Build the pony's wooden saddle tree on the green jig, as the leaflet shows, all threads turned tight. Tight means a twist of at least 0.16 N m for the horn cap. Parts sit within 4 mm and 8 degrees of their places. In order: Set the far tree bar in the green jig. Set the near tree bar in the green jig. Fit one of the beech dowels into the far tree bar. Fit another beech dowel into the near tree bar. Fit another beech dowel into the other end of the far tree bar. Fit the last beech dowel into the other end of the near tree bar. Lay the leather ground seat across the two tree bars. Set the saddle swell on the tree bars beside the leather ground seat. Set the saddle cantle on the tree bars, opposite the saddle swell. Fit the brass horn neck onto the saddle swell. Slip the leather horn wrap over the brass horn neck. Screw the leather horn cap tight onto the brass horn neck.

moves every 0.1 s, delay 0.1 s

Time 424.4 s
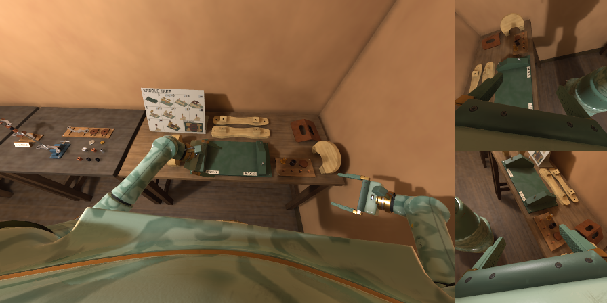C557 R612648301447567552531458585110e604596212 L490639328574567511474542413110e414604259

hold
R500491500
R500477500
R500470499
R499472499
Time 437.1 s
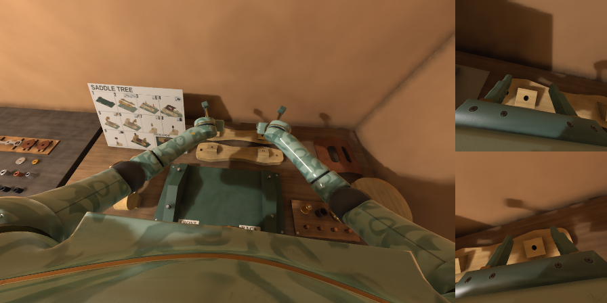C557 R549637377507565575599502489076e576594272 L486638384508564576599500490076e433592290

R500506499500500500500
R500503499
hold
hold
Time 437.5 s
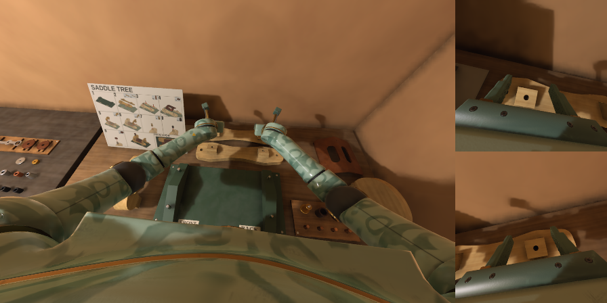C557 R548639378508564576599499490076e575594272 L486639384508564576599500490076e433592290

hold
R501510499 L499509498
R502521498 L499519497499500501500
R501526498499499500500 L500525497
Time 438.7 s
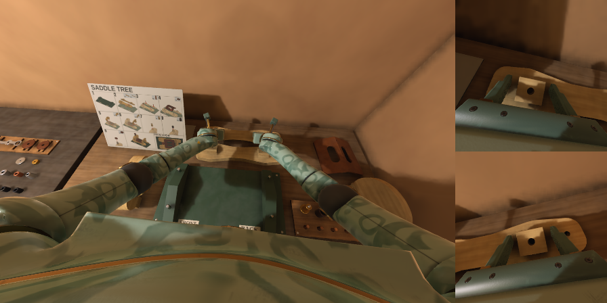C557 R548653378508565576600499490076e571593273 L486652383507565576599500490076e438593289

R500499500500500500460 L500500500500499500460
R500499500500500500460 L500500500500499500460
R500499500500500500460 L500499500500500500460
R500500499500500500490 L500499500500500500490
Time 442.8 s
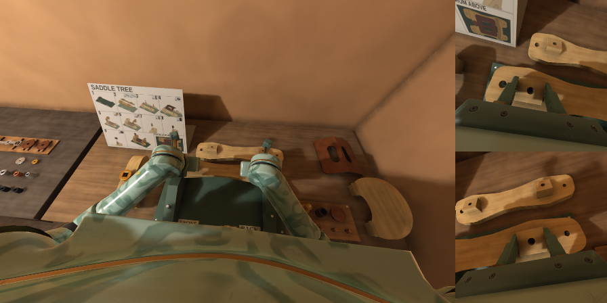C557 R527631315505589546600499490050e564610236 L465631322505589546600500490049e407602253

R500505499 L500505500
R500506500 L500506499
R500506499 L499506499
R500506499 L500505499
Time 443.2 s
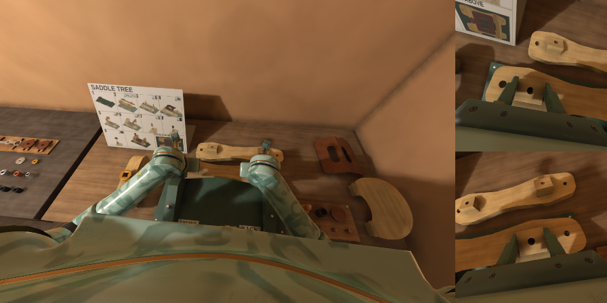C557 R527634315506589545599499490050e565610236 L465633322505589546600500490049e407601253

R500505499 L500505499
R500505499 L500505499
R500505499 L500505499
R500505499 L500505500
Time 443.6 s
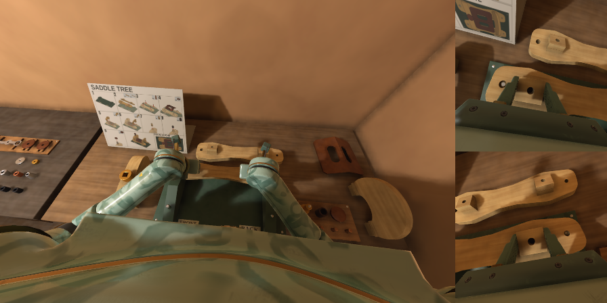C557 R527636315506589546599499490050e566610236 L464636322505589546600500490049e406601252

R501505499 L500505500
R500505499 L500505499
R500504499 L500504499
hold
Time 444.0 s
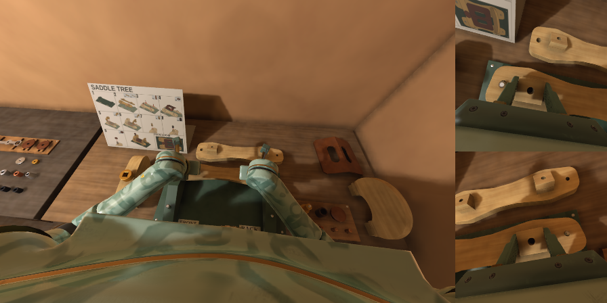C557 R527638315506589546599499490050e567610236 L464638322505589546600500490050e406601252

hold
R500500499
R500499500500500500516 L500499499500501501516
hold
hold
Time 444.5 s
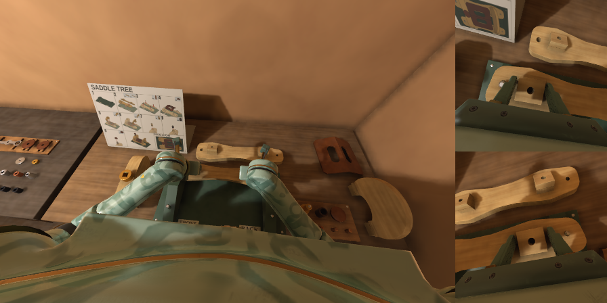C557 R527638315506589546600499490066e568609236 L464638322505589546599500490066e405601252

L500499500500500500500
hold
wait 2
R501490500 L501490501
R503481504 L503481504
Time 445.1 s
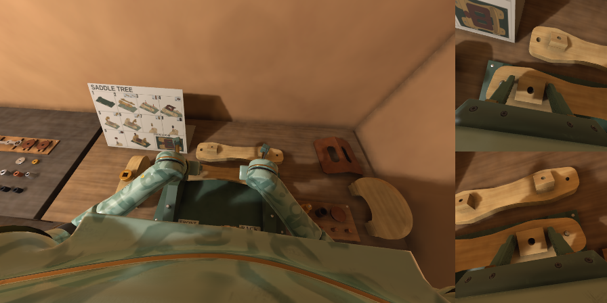C557 R527638315506589546599499490066e567609236 L464638322505589546599500489066e405601252

R508478516499500501500 L509478517
R515481531 L516482531499500500500e529505528
R523488545498500500500 L523489545498499500500
R527495553498500500510 L527496553498499500510
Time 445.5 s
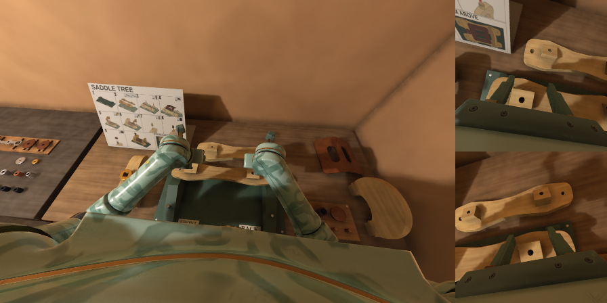C556 R531630324505589545599499490066e565609242 L469630331505589545599500490066e412602259

R529504556e513485541 L528504555498500500500
R527511553499500501500 L527512552
R521518540 L521518540499499500500
R515521526500500500500 L513521526
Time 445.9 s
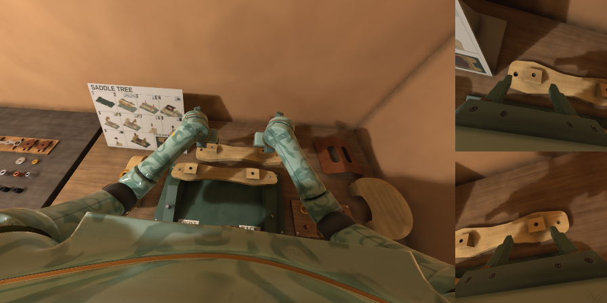C557 R543633346505591542599500490076e569603259 L481633352504591542600500490076e427599277

R507518512 L506518512
R502512503 L501512503
R500507499 L499506499
L499503499
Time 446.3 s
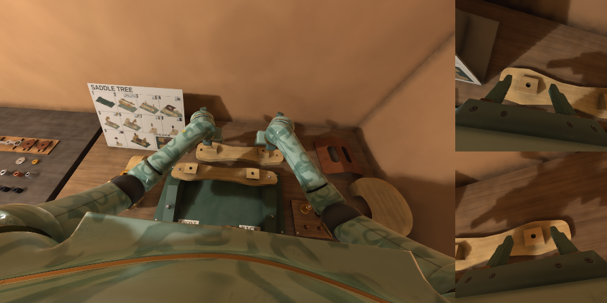C557 R545639351505591542599499490076e572600263 L483639357504591542600500491076e432597282

R500501499
hold
hold
L500500499
hold
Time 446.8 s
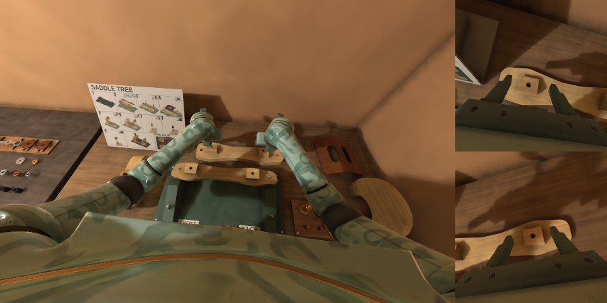C557 R545640351505591542599499490076e573600263 L483640357504591542600500491076e431597282

hold
R500510500 L499510500
R500521501 L499521499500501499500
R500525501 L499526499
R499523500500499500500 L500523499
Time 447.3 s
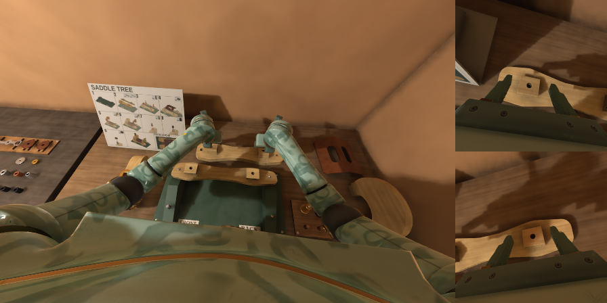C557 R545644351505591542599499490076e573600263 L483644357504591542600500490076e431598281

R500518499 L500518499
R500513499 L501514499
R500508499 L501509499
R500505500 L500504500
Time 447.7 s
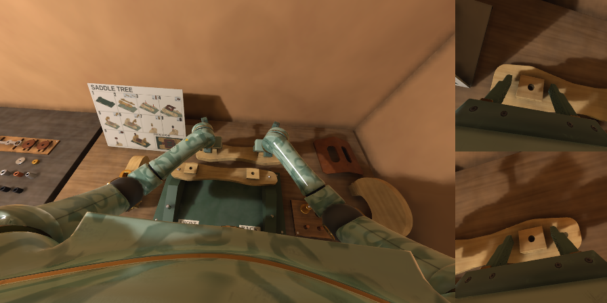C557 R545652351505591542600499491076e573600263 L483652357505591542599499490076e431598281

L499501500
hold
hold
R500499499500500500460 L500500500500500500460
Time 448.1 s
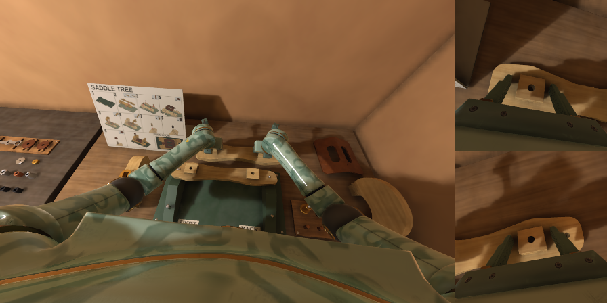C557 R545654351505591542600499491076e573600263 L483654357505591542599499490076e431598281

R500500499500500500460 L500500500500500500460
R500500500500500500460 L500499499500500500460
R500500500500500500490 L500499499501500500490
R500500500500500500490 L500499500501500500490
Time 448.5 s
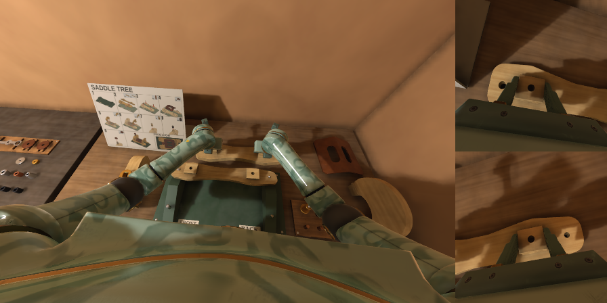C557 R545654351504591542600500491050e573600263 L483654357505591542599499490049e431598281

R500500500500500500490 L500499500500500500490
hold
hold
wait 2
R500493499 L500492500
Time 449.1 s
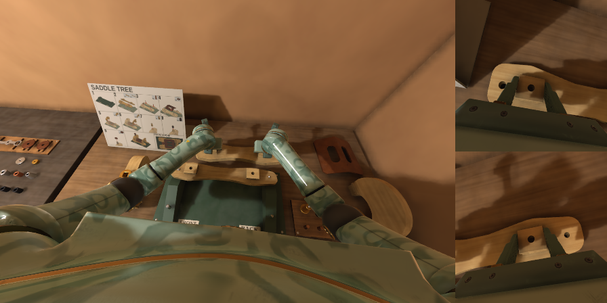C557 R545654351504591542600500491050e573600263 L483654357505591542600499490050e431598281

R500485499 L500484500
R500472500e497500500 L500472499e500500500
R500463500 L500463499e501500500
R500458500 L500458499
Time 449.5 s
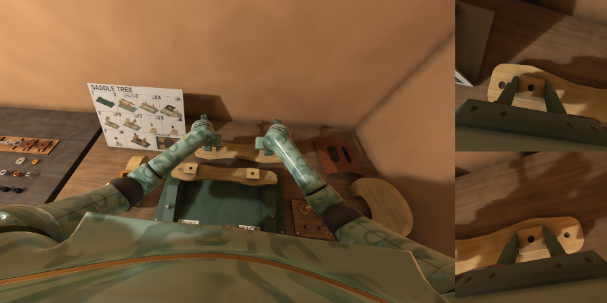C557 R545646351504591542600500491050e573600262 L483646357505591542600500490050e431598281

R500457500 L500457500
R500457500 L500456500
R500458500 L500457500
R500464500 L500463500
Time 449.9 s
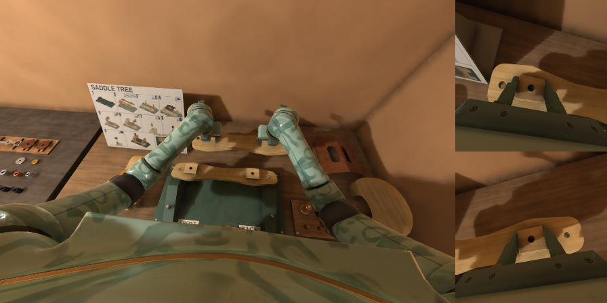C557 R545628351504591542600500491050e571599264 L483628357504591542600500490050e431597282

R501472500 L500472500
R501485500 L500484500
R500494500
L500498499
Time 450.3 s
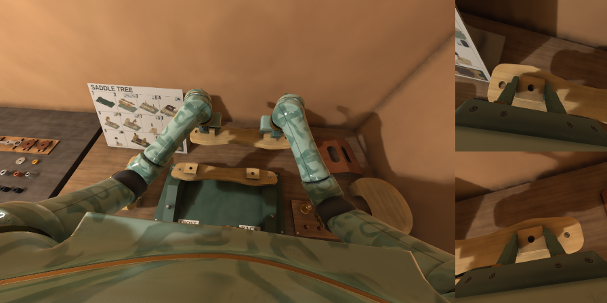C557 R545619351504591542600500491050e569598267 L483619357504591542600500490050e434595285

hold
hold
hold
B495503500
B487507501
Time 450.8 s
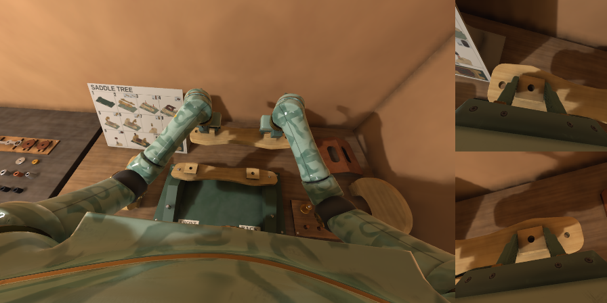C557 R545619351504591542600500491050e569598267 L483618357504591542600500490050e434595285

B477513501
B469517502
B462521502
B457524503
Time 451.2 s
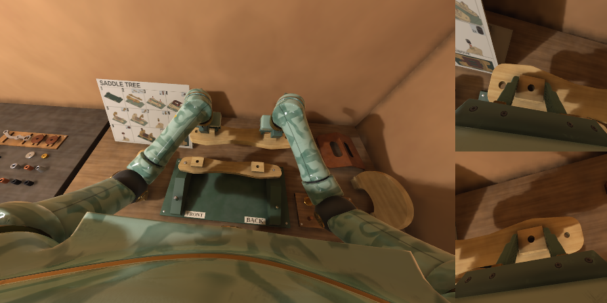C557 R545619351504591542600500491050e570598269 L483619357504591542600500490050e435595287

R500499499500500499500 B455525503
B454525503
B456524502
B460522502
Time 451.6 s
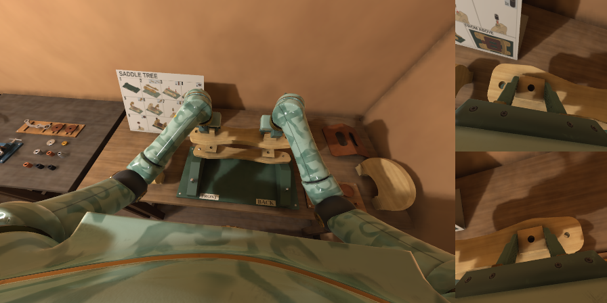C557 R545618351504591542600500491050e570598270 L483618357505591542600499490050e435595288

B467518502
B475514502
B483510501
hold
